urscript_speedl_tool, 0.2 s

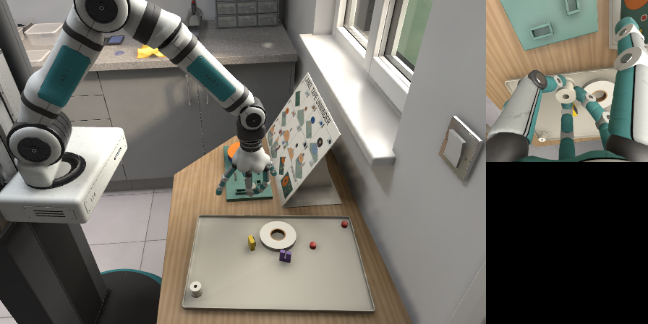R 11 716 815, 0 100 -1, 45 -1 -89, 16, tips 0 -16 146, 93 -30 144, 9 12 146, -10 14 147, -91 -30 144. Base. Camera 820, -1 60 80, 100 2 0

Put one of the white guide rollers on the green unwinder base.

speedl(in_tool([0.140, -0.203, -0.020, -0.01, 0.04, -0.68]), a=5)
rq_move(253)
set_thumb([0.000, 0.000, 0.000])
set_index([-0.006, 0.003, 0.003])
set_middle([0.000, 0.000, 0.000])
set_ring([0.000, 0.000, 0.000])
set_little([0.014, 0.005, 0.006])
set_base([0.000, 0.000, 0.00])
